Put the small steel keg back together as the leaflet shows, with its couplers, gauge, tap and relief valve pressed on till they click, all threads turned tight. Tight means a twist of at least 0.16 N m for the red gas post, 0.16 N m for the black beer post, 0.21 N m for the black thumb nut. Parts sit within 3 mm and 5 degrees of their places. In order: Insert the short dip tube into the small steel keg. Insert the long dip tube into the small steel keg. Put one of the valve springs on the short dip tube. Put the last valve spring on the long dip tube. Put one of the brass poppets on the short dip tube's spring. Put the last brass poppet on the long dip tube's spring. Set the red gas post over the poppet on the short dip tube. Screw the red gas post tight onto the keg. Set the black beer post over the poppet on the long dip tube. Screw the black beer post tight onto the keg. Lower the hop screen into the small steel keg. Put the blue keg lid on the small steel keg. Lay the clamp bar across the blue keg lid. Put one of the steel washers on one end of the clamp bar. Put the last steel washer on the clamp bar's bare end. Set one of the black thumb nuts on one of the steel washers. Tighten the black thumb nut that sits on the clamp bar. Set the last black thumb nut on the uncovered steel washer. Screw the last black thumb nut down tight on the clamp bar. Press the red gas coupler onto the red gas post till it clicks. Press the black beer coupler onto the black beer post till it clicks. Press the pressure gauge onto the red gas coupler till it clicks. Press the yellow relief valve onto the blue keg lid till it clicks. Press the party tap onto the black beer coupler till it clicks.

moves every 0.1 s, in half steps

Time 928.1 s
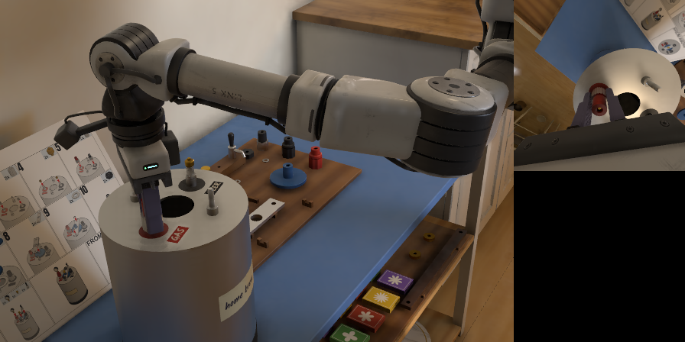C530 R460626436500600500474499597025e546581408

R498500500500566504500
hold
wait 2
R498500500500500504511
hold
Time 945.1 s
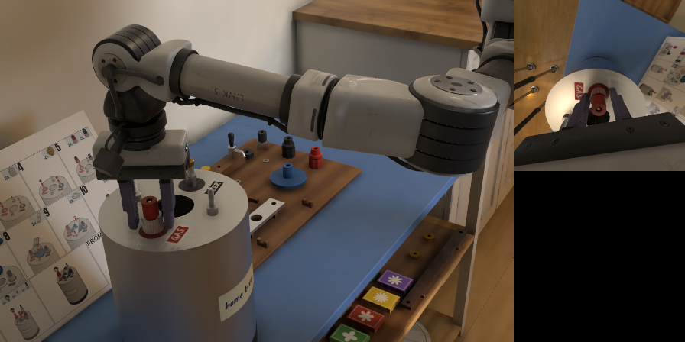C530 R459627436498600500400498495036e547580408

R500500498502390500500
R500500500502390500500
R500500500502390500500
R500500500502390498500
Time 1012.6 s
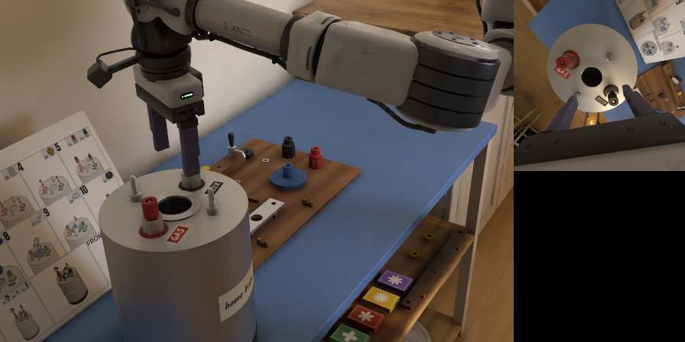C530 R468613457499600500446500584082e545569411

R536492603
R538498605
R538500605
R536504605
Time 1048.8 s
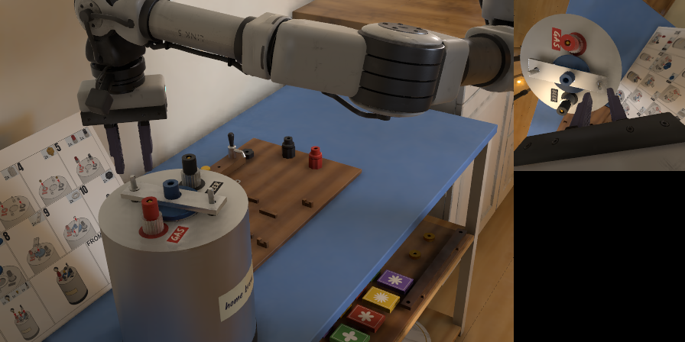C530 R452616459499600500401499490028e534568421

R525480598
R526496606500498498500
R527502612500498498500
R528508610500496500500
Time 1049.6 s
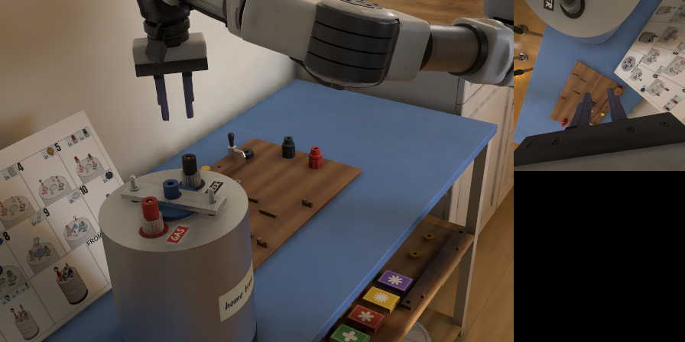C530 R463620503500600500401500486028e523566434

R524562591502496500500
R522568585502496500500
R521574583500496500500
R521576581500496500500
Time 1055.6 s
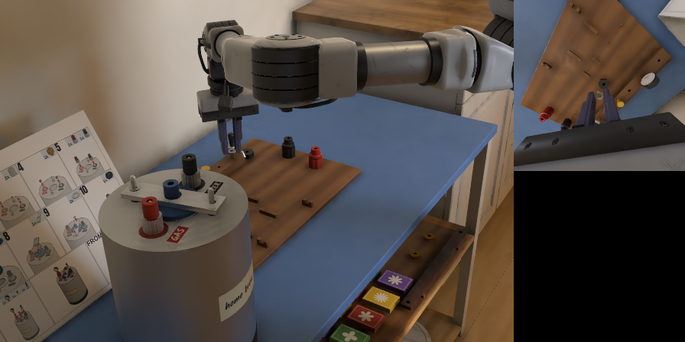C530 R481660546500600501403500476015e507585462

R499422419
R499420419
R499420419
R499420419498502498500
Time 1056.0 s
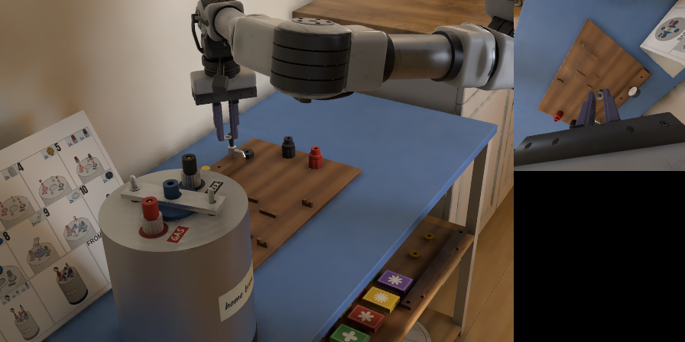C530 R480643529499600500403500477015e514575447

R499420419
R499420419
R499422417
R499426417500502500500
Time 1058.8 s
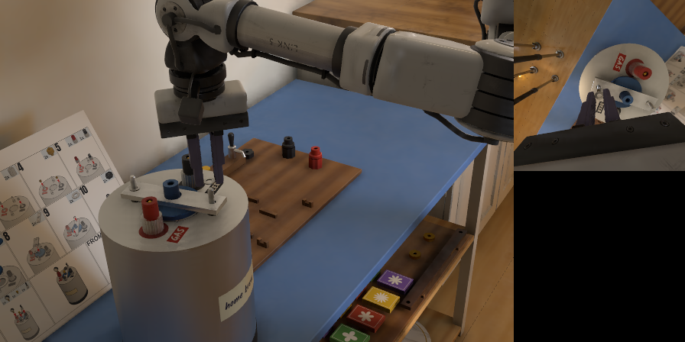C530 R479616444500600500402500481015e559569404

R502510500
R500512500
R500514500
R500514500
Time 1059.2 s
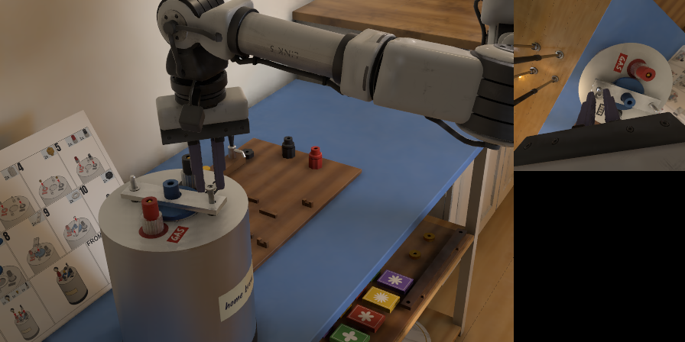C530 R479619444500600500402500482015e559571403

R500512500
R500512500
R500512500
R500512500
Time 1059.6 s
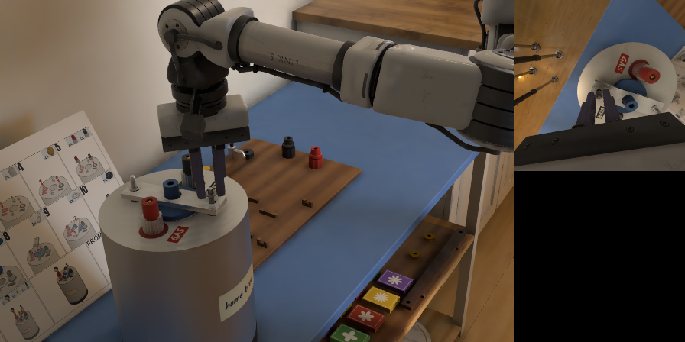C530 R479621444500600500402500482015e559572403

R500512500
R500512500
R500512500
R500508500
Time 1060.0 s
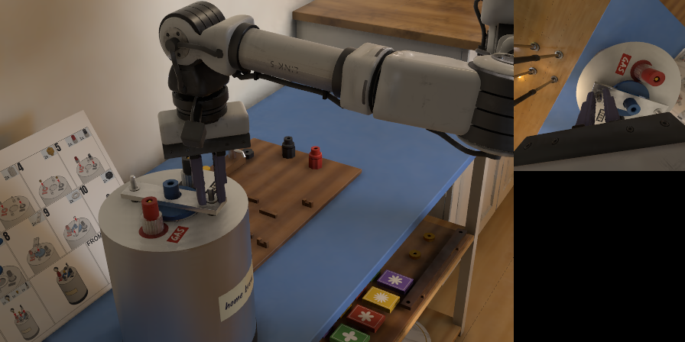C530 R479624444500600500402500482015e559573403

R500504500
hold
hold
R500502500500500500534
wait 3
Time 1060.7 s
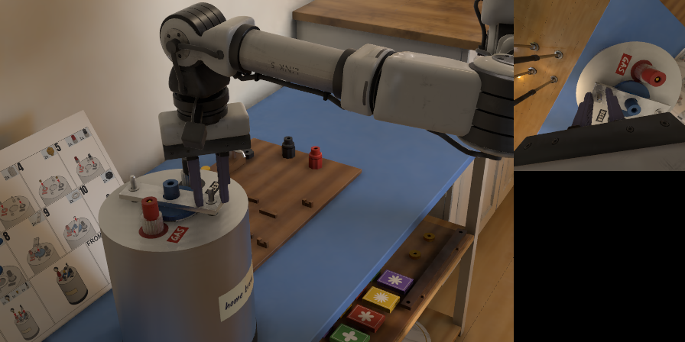C530 R479624444500600500402500482031e560573403

hold
hold
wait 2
R498496500
R498480500
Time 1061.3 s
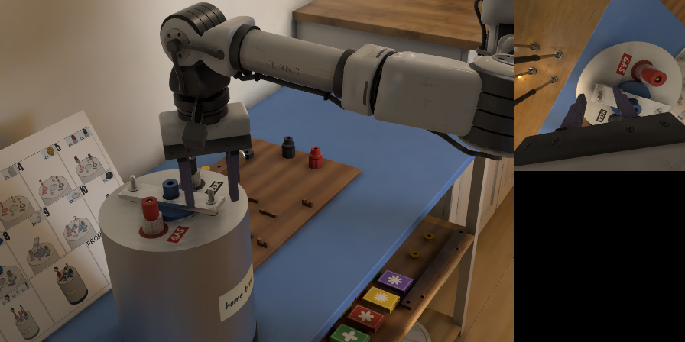C530 R479624444500600500402500482049e560573403

R499458506
R501442530500502500500
R501440559500506500500
R502462587500510500500
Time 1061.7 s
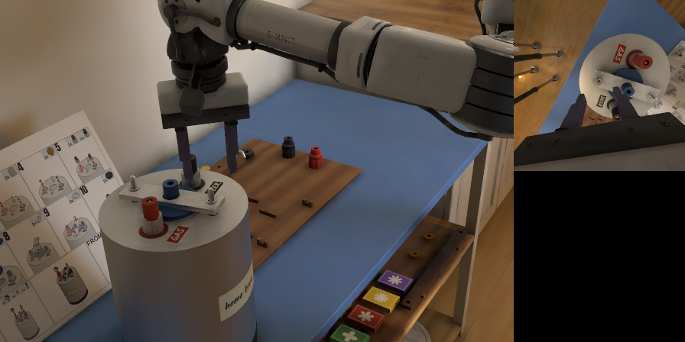C530 R479614450500600500401500483049e557568405

R504486605500512500500
R505500613500512500500
R503500613500510500500
R503502613500512500500
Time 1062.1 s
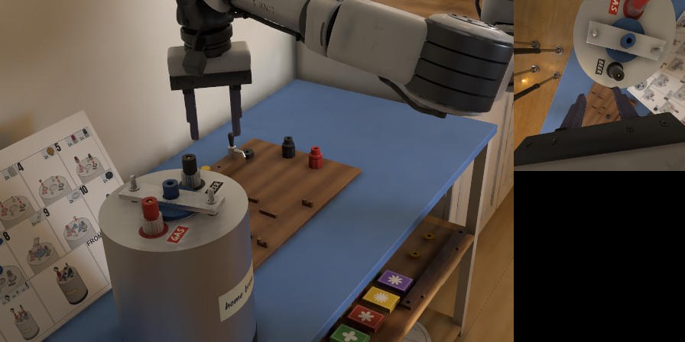C530 R480612473500600499400500491049e547565412

R503506613502512500500
R503512613502514500500
R503518611500516500500
R504526609500516500500
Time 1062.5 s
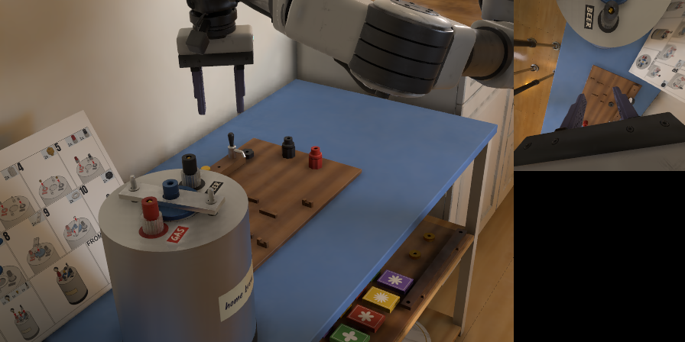C530 R481614496500600500400500502049e534564423

R504534607500516500500
R504542605502518500500
R502548603502520500500
R502552601502522500500
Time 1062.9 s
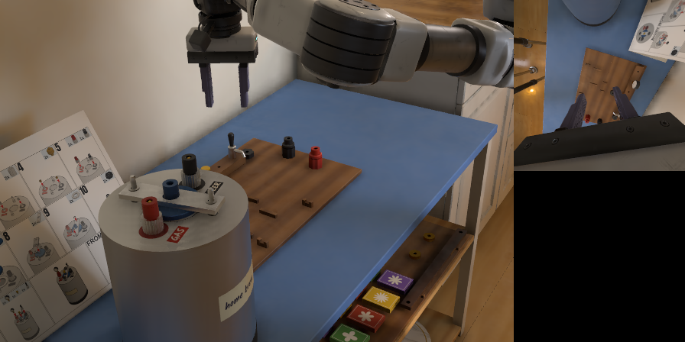C530 R482622518500600500401500514049e522567436

R504554601500522500500
R505556599500520500500
R503556597502520500500
R503556597502520500500
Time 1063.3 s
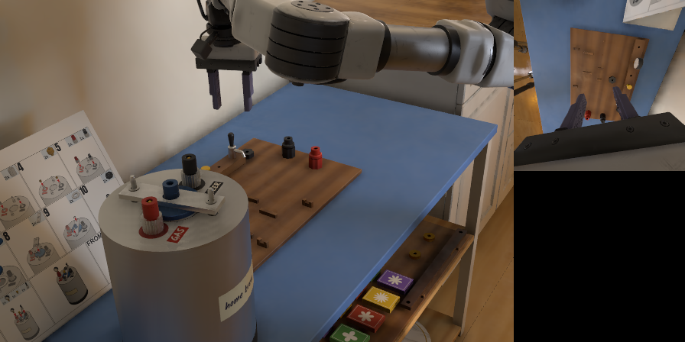C530 R484634539500600500404501529049e512572453

R503556599500520500500
R503556599500522500500
R503556599502522500500
R503554599502520500500
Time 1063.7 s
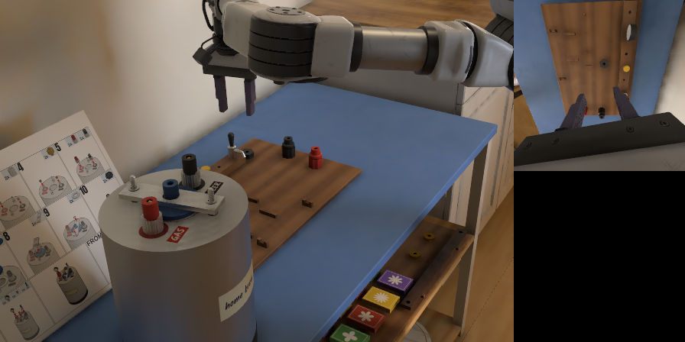C530 R485646559501600500410501543049e506579472

R505554599502520500500
R505556599500520502500
R503556597502520502500
R502560591502520500500
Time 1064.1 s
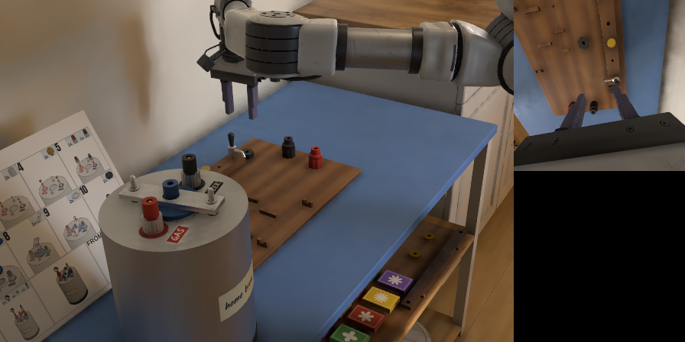C530 R486657580501600500417501556049e504587492

R501564579502518500500
R501570561500512500500
R501574540500508502500
R500570520
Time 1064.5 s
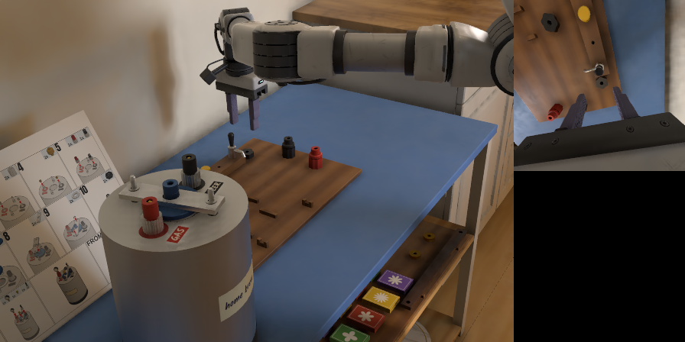C530 R486672593501600499423501564049e507596507

R499560508502502500500
R500542502
R500526500
R500510500
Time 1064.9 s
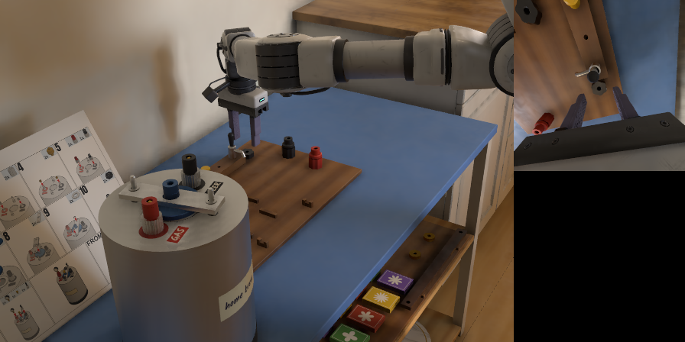C530 R487681594501600500424501564049e508601509

hold
hold
R500500500
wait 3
R502516500500500502500
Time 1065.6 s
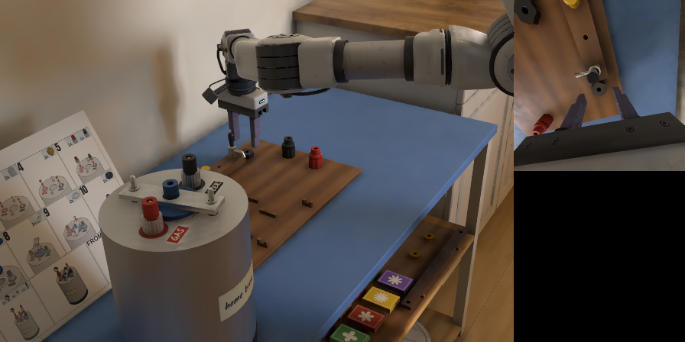C530 R486682594501600500423501564049e508601509

R502532498
R502540498
R500534500
R500524500
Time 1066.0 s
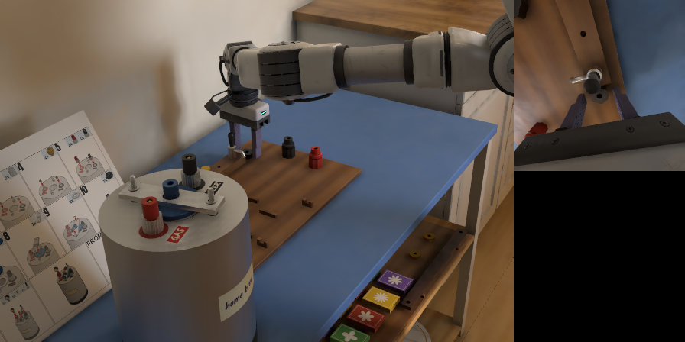C530 R487689594500600500423500564049e508605510

R500516500
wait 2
R500500500
hold
R500500500500500500460
R500500500500500500460
R500500500500500500460
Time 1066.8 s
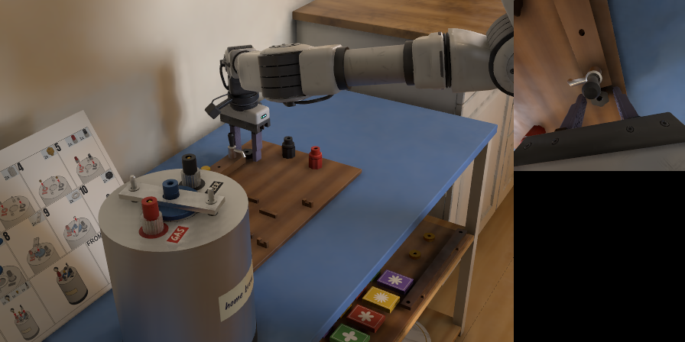C530 R487691594500600500423500564049e509606510

hold
hold
R500500500500500500464
hold
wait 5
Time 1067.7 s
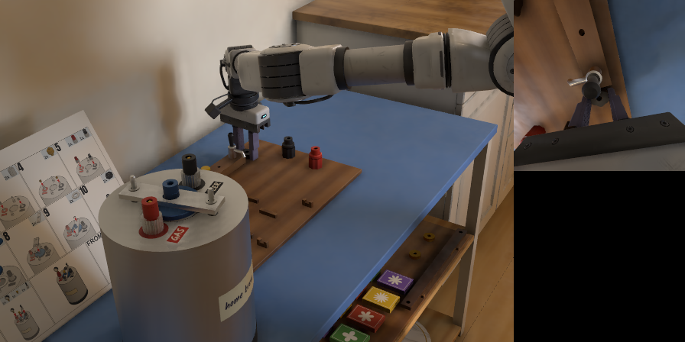C530 R487691594500600500423500564031e509606510

R500480500
R500454500
R498422500
R498404498500498500500
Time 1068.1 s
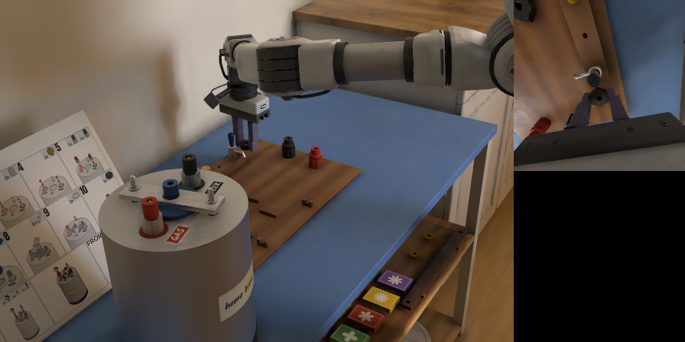C530 R487682594500600500423500564031e508601508

R497396490500490500500
R496402479500478500500
R491428471500468500500
R492458467498464500500
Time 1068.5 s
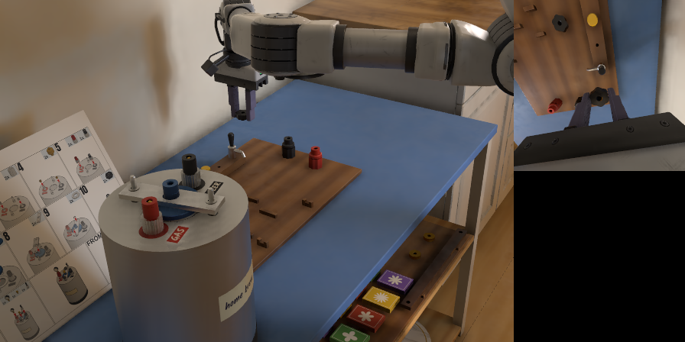C530 R486663590499600501415499553031e506590502

R492476465498460500500
R492480465500460500500e494494467
R490480463500460500500
R490480463500460498500
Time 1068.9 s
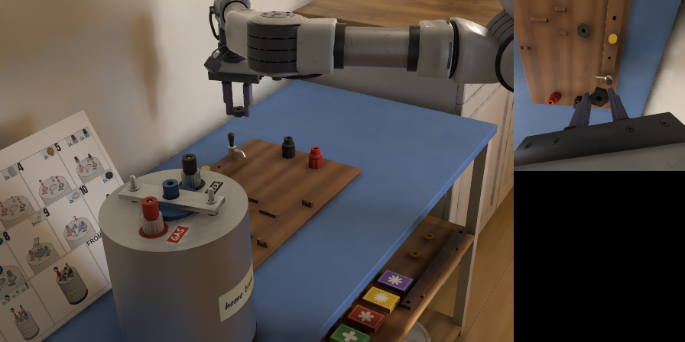C530 R484658583499600500404500527031e505588495

R490480463498460500500
R492478465498460500500
R492478465500460500500
R492480463500460500500
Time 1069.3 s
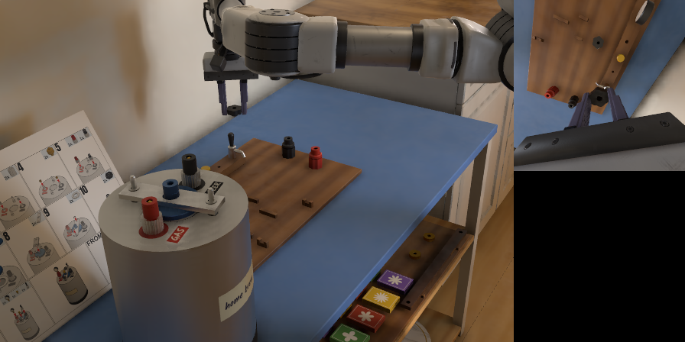C530 R482654576500600499400500498031e504585488

R492480463500460500500
R492478465500460500500
R490478465500460500500
R490480465498462500500
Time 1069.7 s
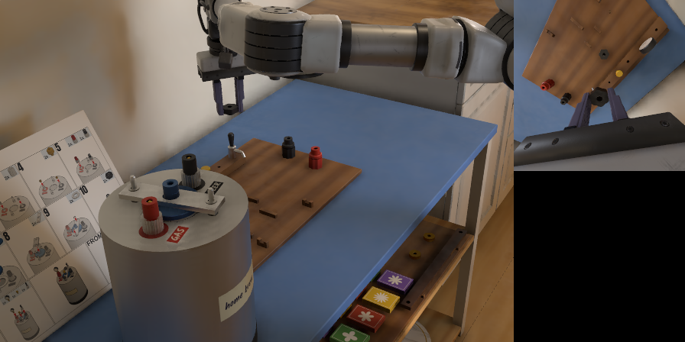C530 R480649568500600500405500470031e504582481

R490480463498460500500
R492478463500460500500
R492478463500460500500
R492478463500460500500
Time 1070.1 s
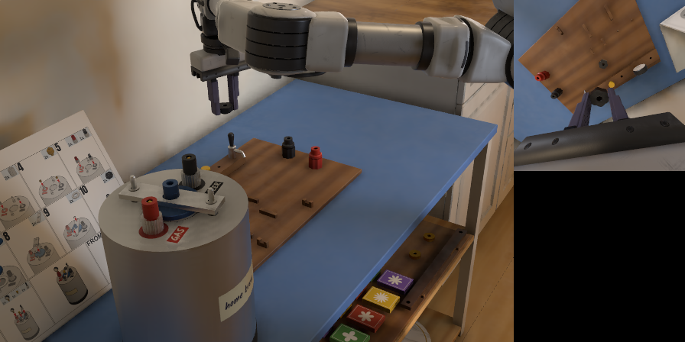C530 R478645560500600499417500444031e505578474

R492480465500460500500
R490480465500460500500
R490480465498460500500
R492478463498460500500
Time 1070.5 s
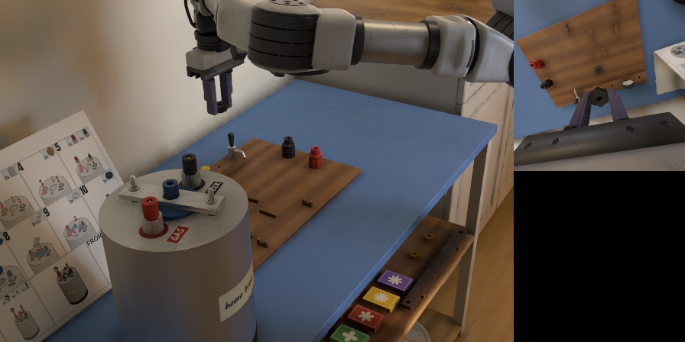C530 R476641553500600499437500422031e507575468

R492478463500462500500
R492478465500462500500
R490480465500460500500
R492480465500460500500
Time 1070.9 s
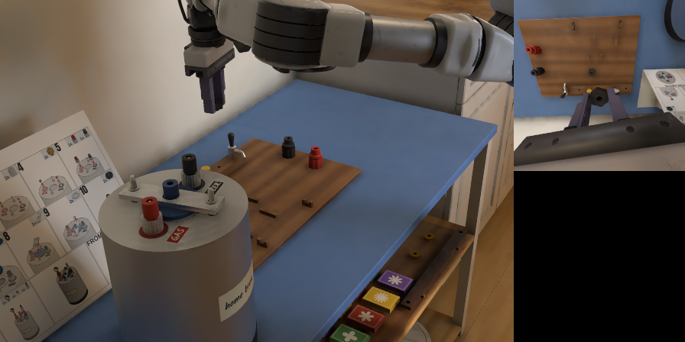C530 R474636546501600499461500408031e509571462

R490480463500460500500
R492478463500460500500
R492478463498460500500
R490478465498460500500
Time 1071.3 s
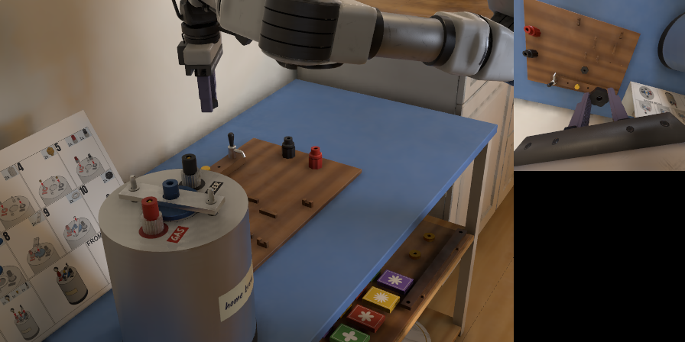C530 R472632538501600500489500401031e511568456

R490480465500460500500
R490480463500460500500
R492478463500460500500
R492478465500460500500
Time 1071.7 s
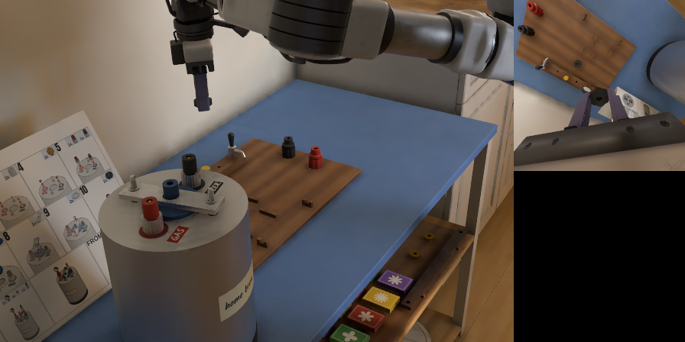C530 R470627530501600500518500402031e514564451

R492478465500460500500
R490480463498460500500
R492478463498460500500e516492480
R492478465498462500500e511510477
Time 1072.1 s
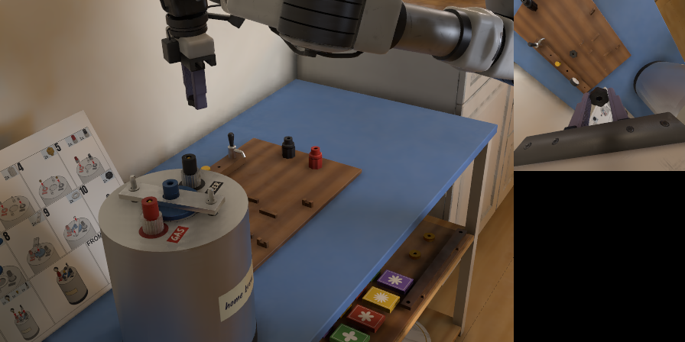C530 R468623523501600500546499411031e517561447

R490478465500462500500e511510477
R490480463500460500500e512496479
R492480463500460502500
R492478465498460502500
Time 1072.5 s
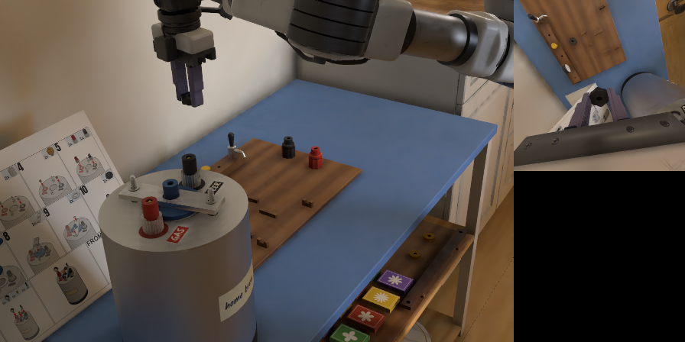C530 R466618515501600500569500428031e520561442

R492478465498460500500e514492483
R490480465500460500500e508510481
R490480463500460500500e508510479
R490482461500460500500
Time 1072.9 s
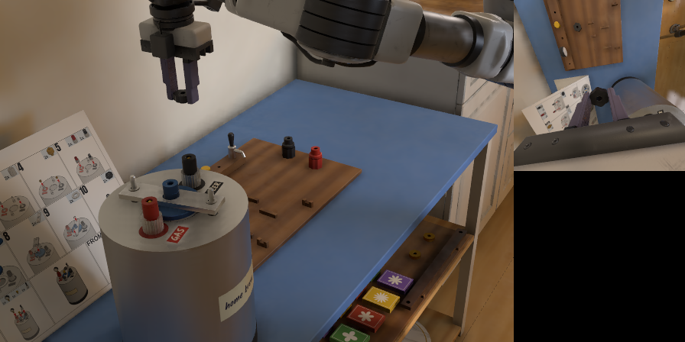C530 R464614508500600500587500451031e523561438

R489482456498460500500
R489486452498460500500
R488488448500460500500
R486492444500460500500
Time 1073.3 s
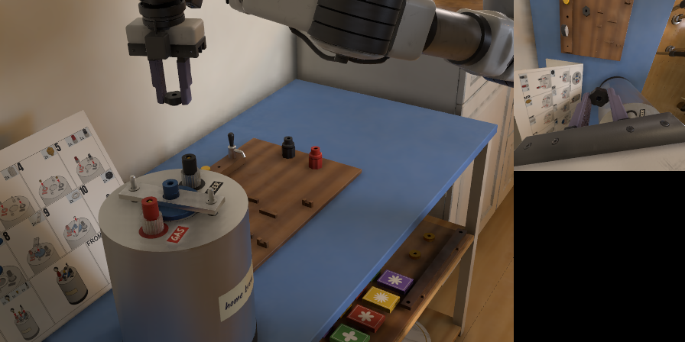C530 R462611498501600499597499478031e526558435

R485494438500460500500
R483496434498460500500
R484498430498460500500
R482500427500462502500
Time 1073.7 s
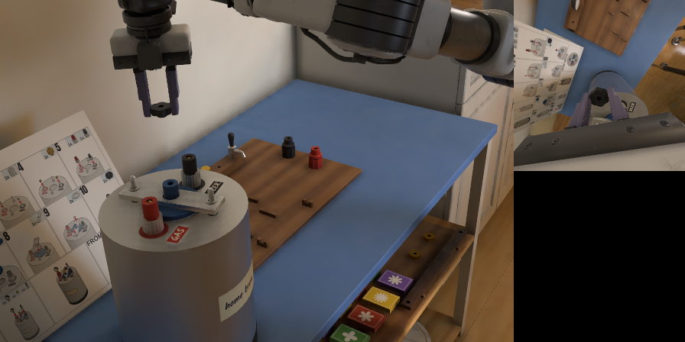C530 R458610485501600499600499507031e530557430

R482500427500462502500
R482500427500460500500
R484500428498460500500
R484500430498460500500
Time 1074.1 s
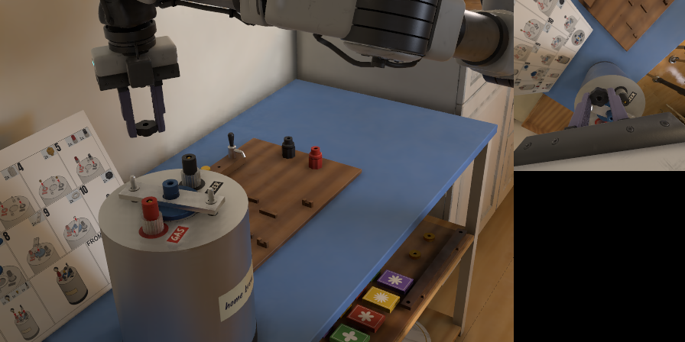C530 R455610470501600500594499534031e534556426

R483500434498464500500
R485502440500468500500
R489514452500474502500
R494526467500482502500
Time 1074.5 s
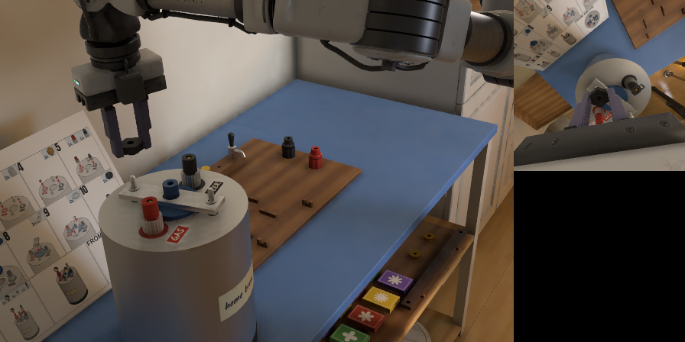C530 R451611457501600500583500555031e536557424

R496528483498490500500e499518492
R497520494
R498512500
hold
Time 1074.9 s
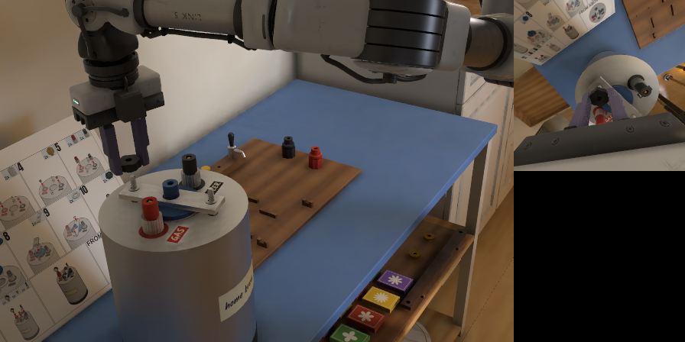C530 R451616455501600499581500559031e535560423

hold
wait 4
R502502500502500502500
R502506500
R502510500502498502500
